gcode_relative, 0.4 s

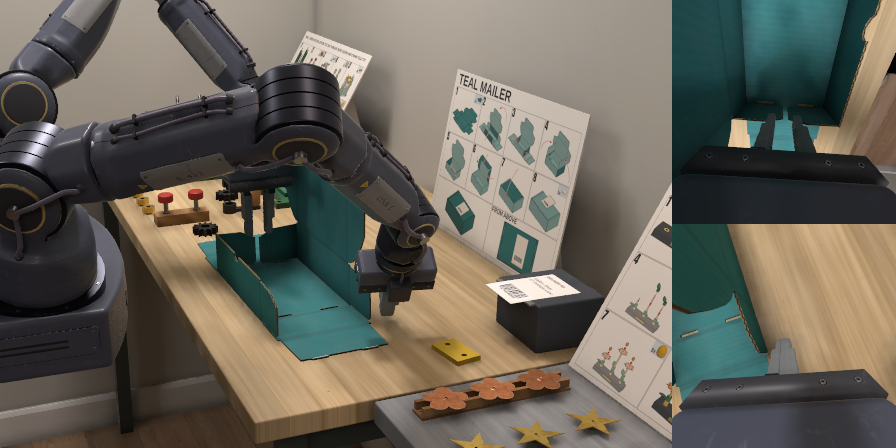R 559 -109 25, 11 53 -84, 98 -20 0, 0. L 441 184 72, 0 0 -100, -100 -5 0, 24. Base. Camera 5 -1394 640, 33 89 -33, 94 -34 0

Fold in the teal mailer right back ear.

T1 G91 G1 X-29.4 Y13.5 Z-2.4 A0.0 B0.0 C-4.7 S0.1
T2 G91 G1 X0.2 Y0.4 Z-0.2 A0.0 B0.0 C0.0 S28.2
